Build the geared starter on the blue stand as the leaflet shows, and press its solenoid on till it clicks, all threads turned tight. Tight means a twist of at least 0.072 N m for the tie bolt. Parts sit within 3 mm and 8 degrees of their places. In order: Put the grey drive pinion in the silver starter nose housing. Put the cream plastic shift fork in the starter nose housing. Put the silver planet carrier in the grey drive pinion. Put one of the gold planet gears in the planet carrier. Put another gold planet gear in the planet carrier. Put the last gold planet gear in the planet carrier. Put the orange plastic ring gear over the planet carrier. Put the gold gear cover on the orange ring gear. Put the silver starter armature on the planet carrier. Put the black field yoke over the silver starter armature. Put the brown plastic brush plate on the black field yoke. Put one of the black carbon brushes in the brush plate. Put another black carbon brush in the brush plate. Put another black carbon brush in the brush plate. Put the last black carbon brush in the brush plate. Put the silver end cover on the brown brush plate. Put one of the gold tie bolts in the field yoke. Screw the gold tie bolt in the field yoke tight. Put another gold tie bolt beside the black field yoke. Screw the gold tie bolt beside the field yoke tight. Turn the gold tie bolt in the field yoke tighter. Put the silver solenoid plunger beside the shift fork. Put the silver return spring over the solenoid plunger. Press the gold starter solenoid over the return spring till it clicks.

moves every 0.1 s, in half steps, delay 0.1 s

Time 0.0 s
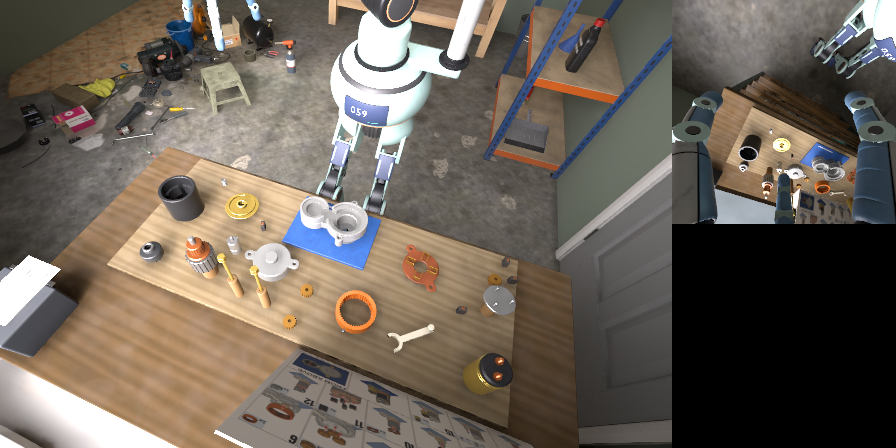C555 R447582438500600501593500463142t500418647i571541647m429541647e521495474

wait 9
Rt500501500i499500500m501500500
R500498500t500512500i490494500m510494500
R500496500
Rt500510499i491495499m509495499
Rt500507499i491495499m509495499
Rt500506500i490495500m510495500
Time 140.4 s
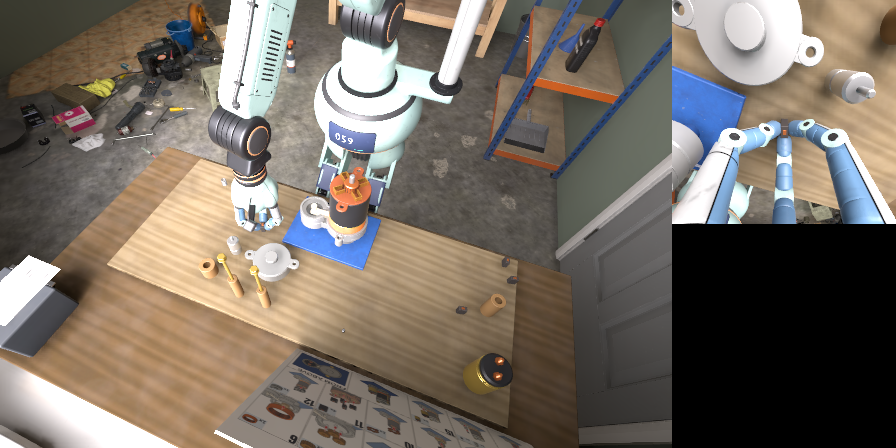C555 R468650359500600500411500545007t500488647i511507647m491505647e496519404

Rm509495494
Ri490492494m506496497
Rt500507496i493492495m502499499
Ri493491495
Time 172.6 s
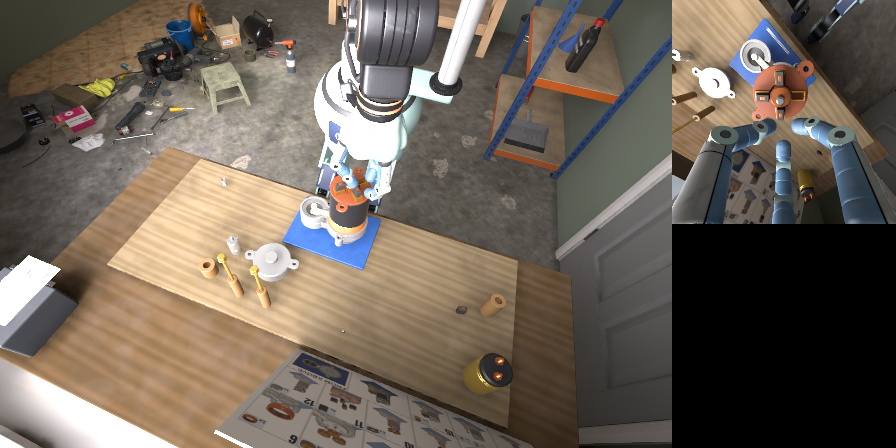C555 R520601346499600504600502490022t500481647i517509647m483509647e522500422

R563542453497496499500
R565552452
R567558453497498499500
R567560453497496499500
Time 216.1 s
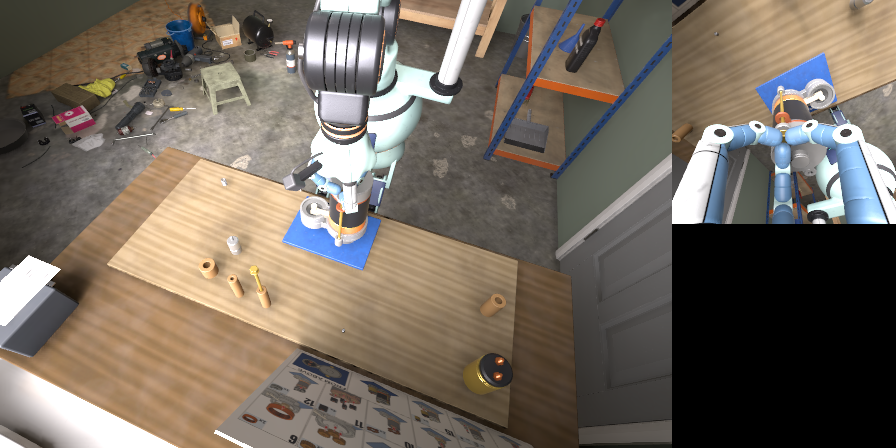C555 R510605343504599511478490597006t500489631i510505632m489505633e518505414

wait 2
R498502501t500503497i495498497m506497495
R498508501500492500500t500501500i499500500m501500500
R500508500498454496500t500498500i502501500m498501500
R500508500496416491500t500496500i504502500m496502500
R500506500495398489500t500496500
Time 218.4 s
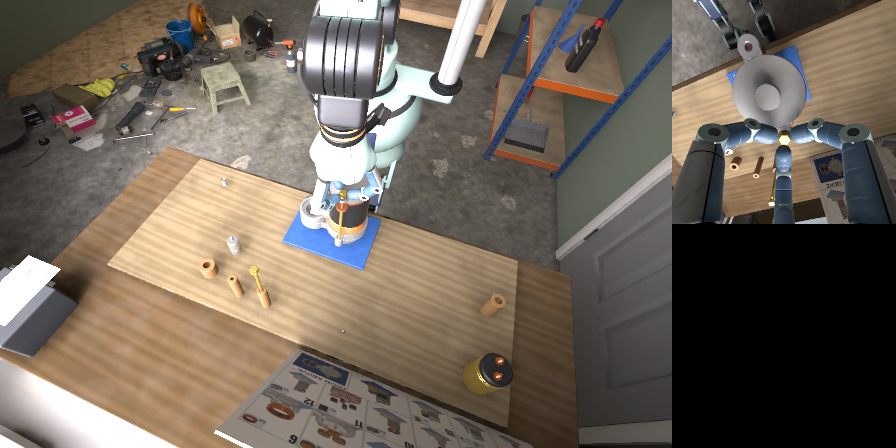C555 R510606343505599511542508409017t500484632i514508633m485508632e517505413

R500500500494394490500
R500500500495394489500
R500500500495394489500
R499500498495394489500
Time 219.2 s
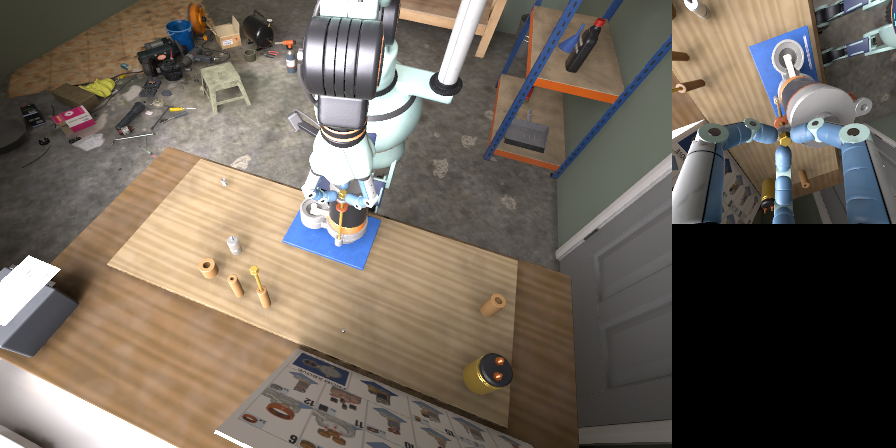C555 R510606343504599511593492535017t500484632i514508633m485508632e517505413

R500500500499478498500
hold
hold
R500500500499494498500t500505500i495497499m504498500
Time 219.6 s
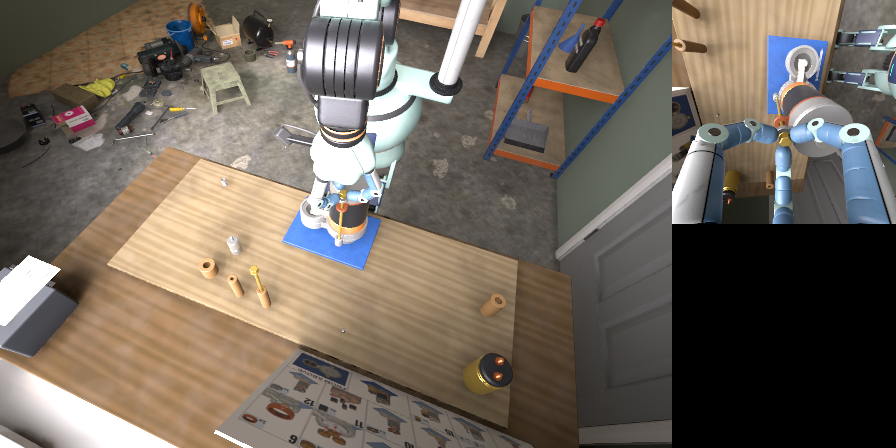C555 R510606343504599512573489567017t500484632i514508633m485508632e517505413

R501500502499486498500
R501500502497484499500i495497500m504498500
Rt500504500i501500500m500501500
R500500500502536504500t500501499i498499498m503499498
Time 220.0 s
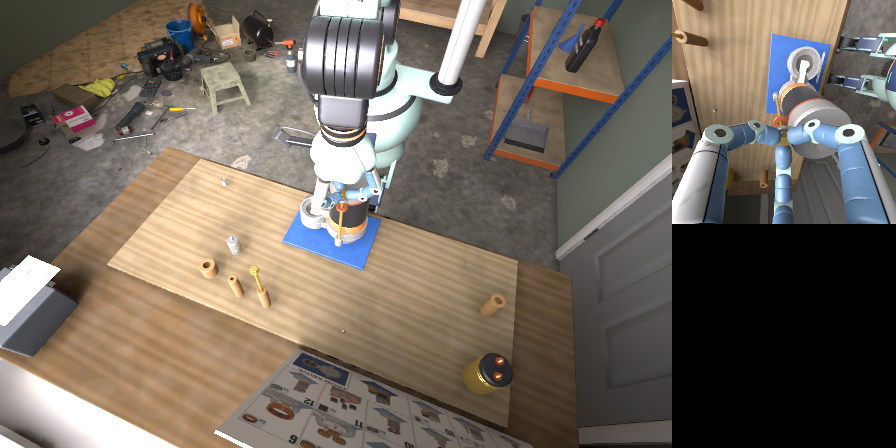C555 R510606343504599511568489573009t500488632i511506633m488506633e518505414

R500500500506584508500t500504497i493496495m507496495
R502502499506606510500t500506495i489494492m511493492
R500500500505608511500
R500500500505610511500
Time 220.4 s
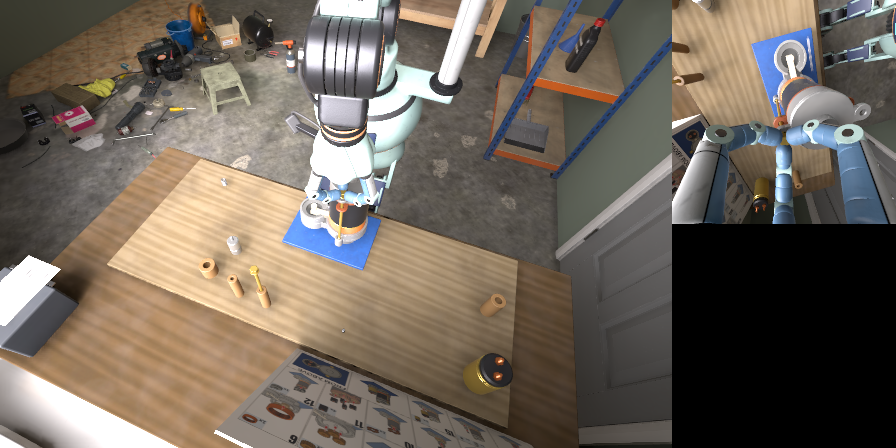C555 R510606343505599511594492532007t500489632i510506632m489506632e518505413

R499500498505610513500m510495493
R499500498506608510500
R499500498505608511500
R499500498505608511500
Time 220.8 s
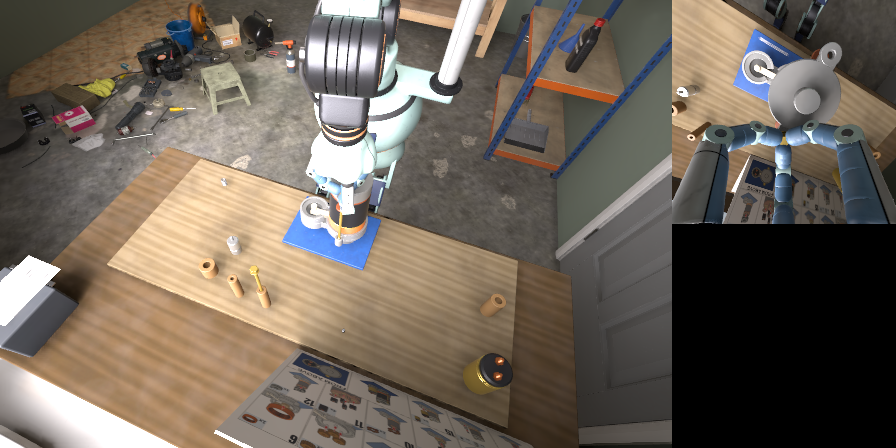C555 R510605344505599511588501452007t500489632i510505632m489505632e518505414

R499500498505608511500
R499502498506608510500
R499502498506608510500
R499502498507610512500
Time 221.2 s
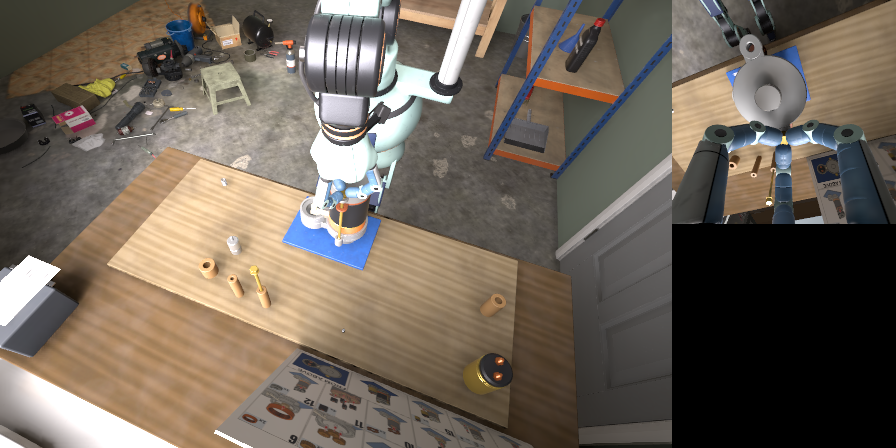C555 R510605344505599511525509404007t500489632i510505632m489505632e518505414

R497502499505610513500
R497502499505608511500
R498502501505608511500
R498502501505608511500
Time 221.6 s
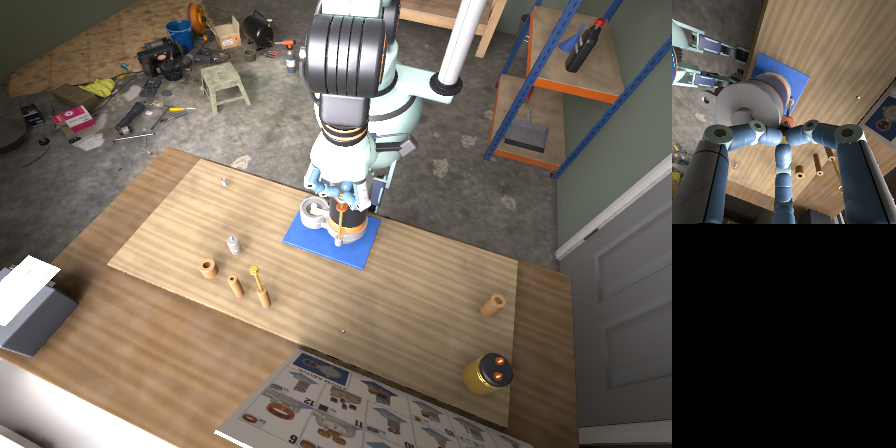C555 R510605343504599511446512417007t500489632i510505632m490505632e518505414

R498502501505608511500
R498502501506610510500
R500502500506608510500
R500502500505608513500
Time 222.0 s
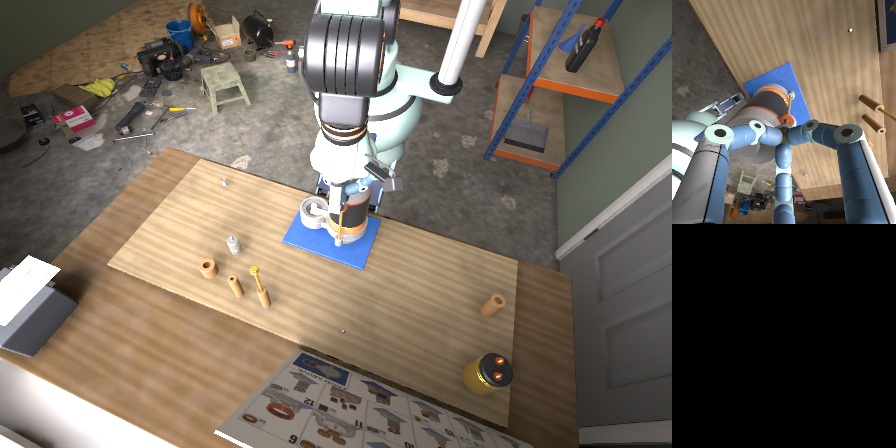C555 R510605343505599511404507474007t500489632i510505632m490505632e518505414

R498502501505610513500
R498502501506608510500
R498502501506608510500t500507495m508495494
R498502501505610513500
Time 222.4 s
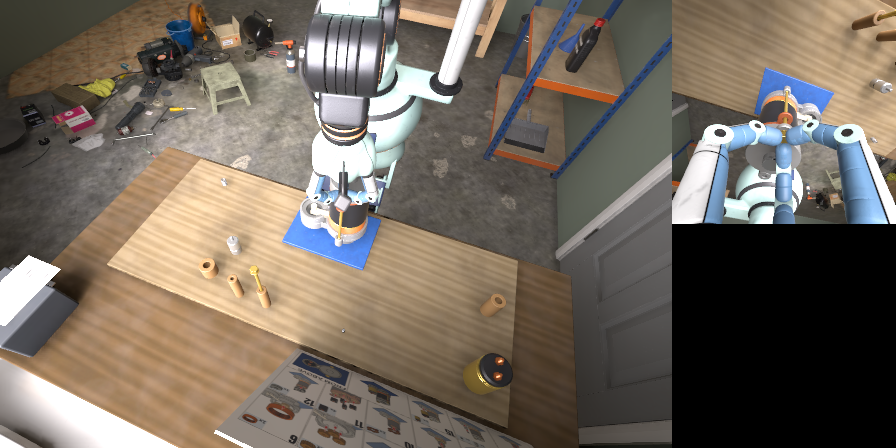C555 R510605343505599511421497561007t500489632i510505632m490505632e518505414

R500502500505600511500
R500502500503562507500
hold
hold
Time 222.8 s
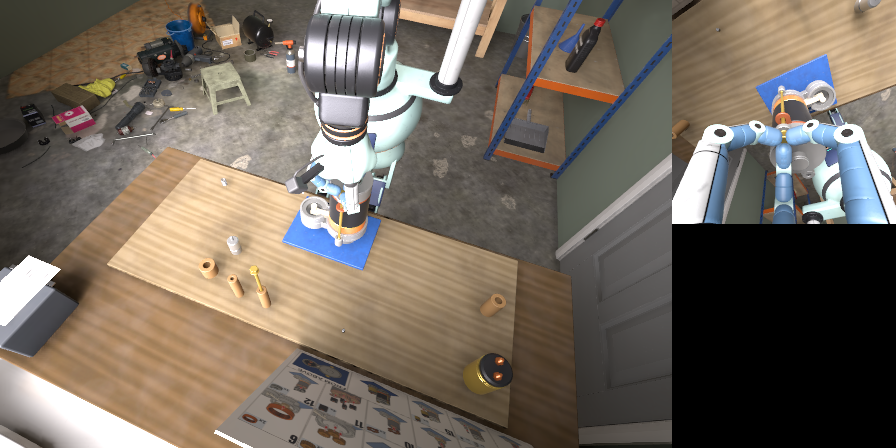C555 R510605343504599511477491597007t500489631i510505632m490506632e518505414

R498502501500500500500
Rt500505496i493496495m506496495
Rt500502499i497499499m502499499
R498504501t500499500i501501500m499501500
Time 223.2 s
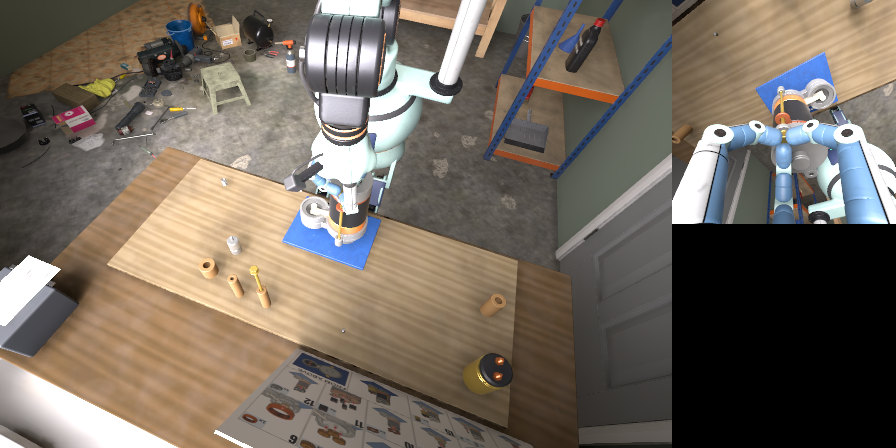C555 R510605343504599511479490597007t500489631i510505632m490506632e518505414

Rt500497500i503502500m497502500
Rt500496500i504502500
R500502500
R500500500499492498500
R500500500498454494500
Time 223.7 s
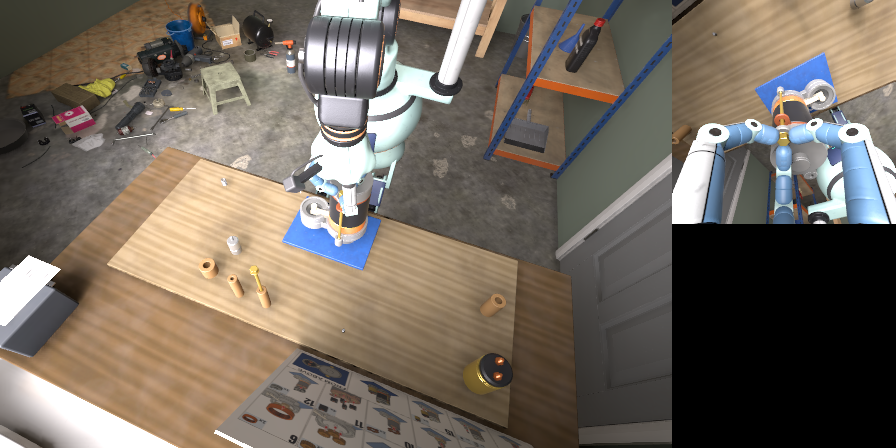C555 R510606343504599511478490597014t500485631i513507632m487507632e518505414

R500500500496416491500t500499501
R502500499495398489500i500501501m499501501
R502500499495394489500
R500500500495394489500
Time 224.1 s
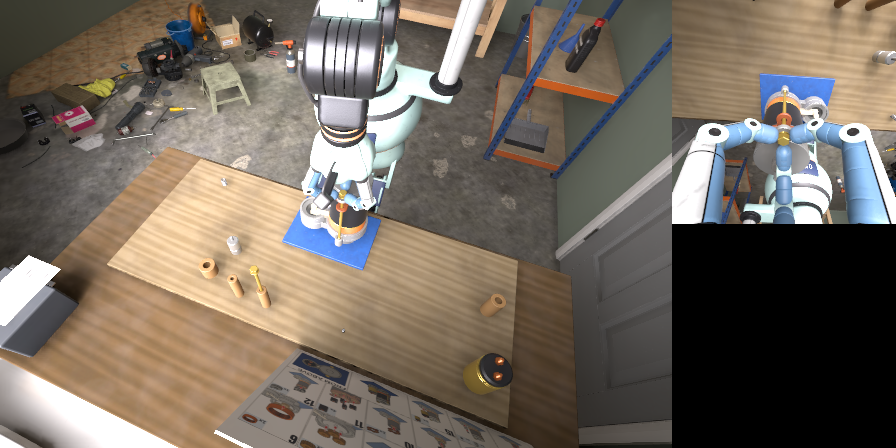C555 R510606343505599511425496566015t500484632i514508632m486508632e517505414

R500500500495394489500
R500500500494394490500
R500500500494394490500
R500500500495394489500t500499500
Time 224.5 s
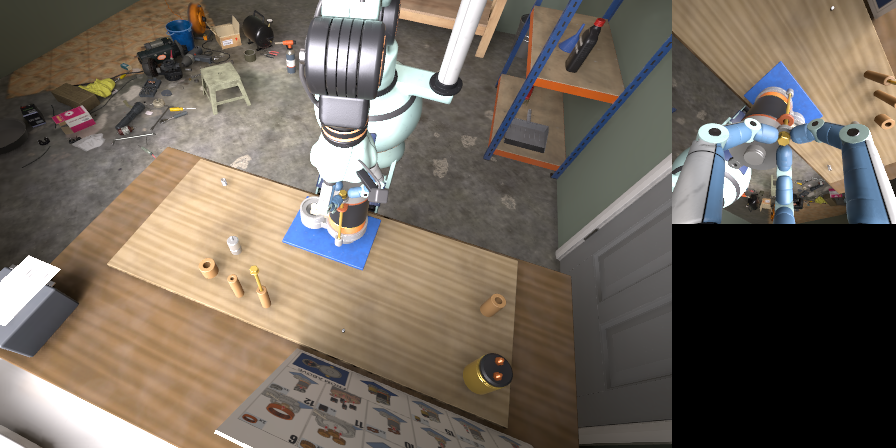C555 R510606343504599511400505492016t500484632i514509633m486508633e518505414

R500500500495394489500
R500500500495394489500
R498500501495394489500
R500500500495396489500
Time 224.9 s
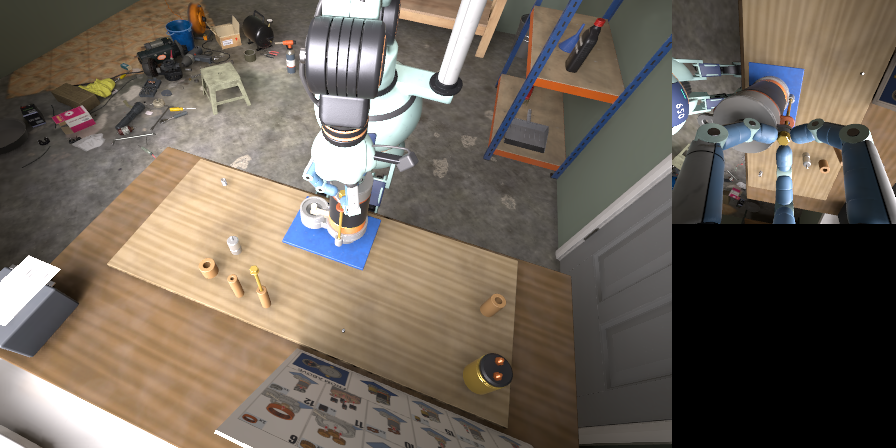C555 R510606343504599511437511423017t500483632i514509633m486508633e518505414

R500500500495394489500
R500500500495394489500
R500500500495394489500
R500500500495394489500
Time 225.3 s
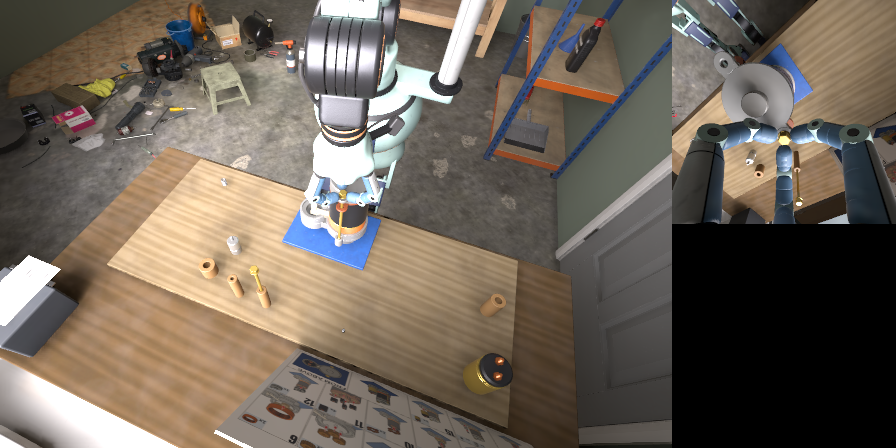C555 R510606343504599511512510401017t500483632i514509633m486508633e518505414

R500500500495394489500
R500500500495394489500
R500500500495394489500
R500500500495394489500
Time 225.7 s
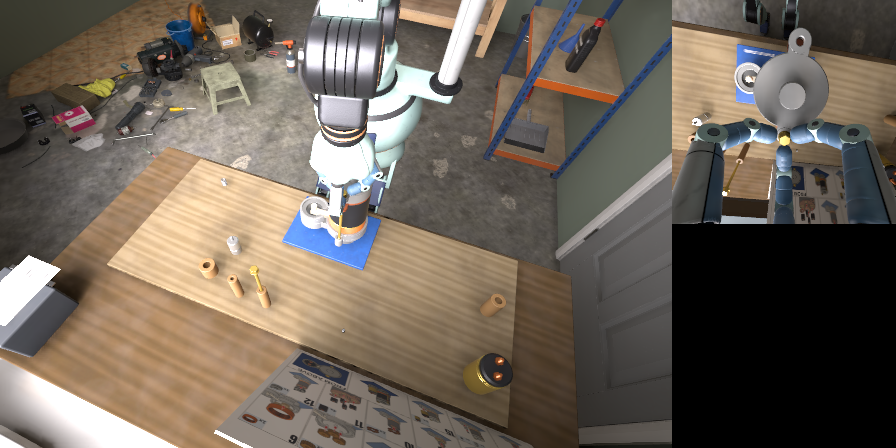C555 R510606344505599511580503440017t500483632i514509633m486508633e518505414

R500500500495394489500
R500500500494394490500
R500500500494394490500
R500500500495394489500
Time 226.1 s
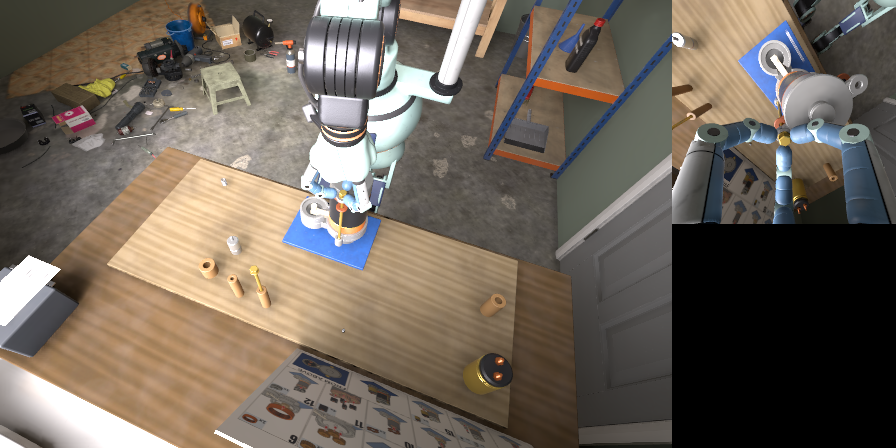C555 R510606343504599511600495506017t500483632i514509633m486508633e518505414

R500500500495400489500
R500500500497438493500
R500500500499478498500
hold
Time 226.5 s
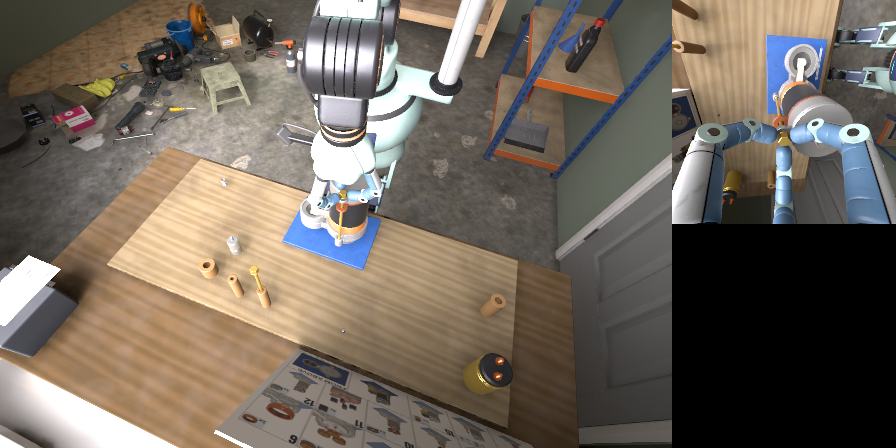C555 R510606344505599511574489567017t500483632i514509633m486508633e517505414

hold
Rt500505500i496497500m504497500
hold
Ri496497500m504497500
Rt500504500i499499499m500500499
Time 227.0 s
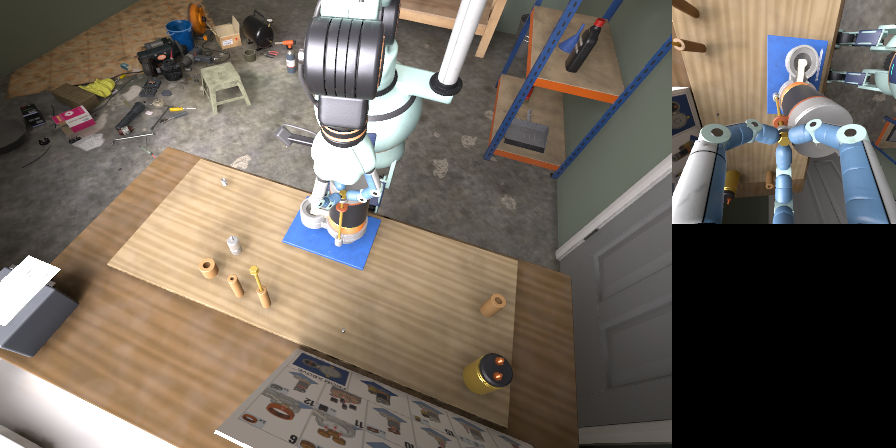C555 R510606343504599511573489567013t500486632i512507633m487507633e518505413

Rt500500499i498499498m503499498
Rt500503497i493496495m507496495
Rt500506495i490494492m511494492
Rt500507496i489494492m511493492
hold
Rm510494493
R499500498500508500500
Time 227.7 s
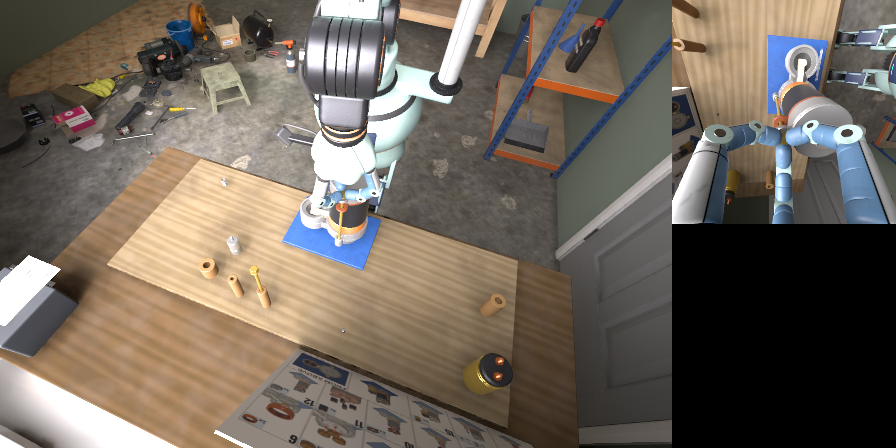C555 R510606344504599511573489567007t500489632i510506632m490506632e518505413

R499500498502544504500
R499500498504584509500
R500500500505604511500
R499500498505608511500
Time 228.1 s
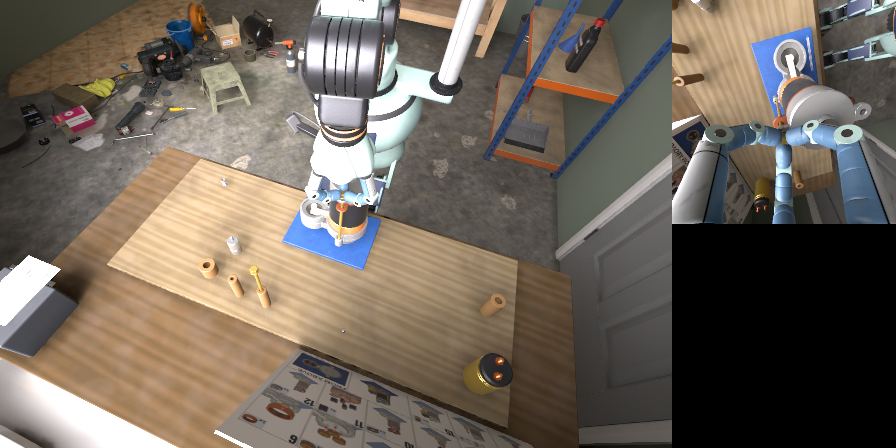C555 R510606344504599511595492531007t500489632i510506632m490506632e518505414

R499500498506608510500
R499502498506606510500
R499502498505606511500
R499502498505606513500
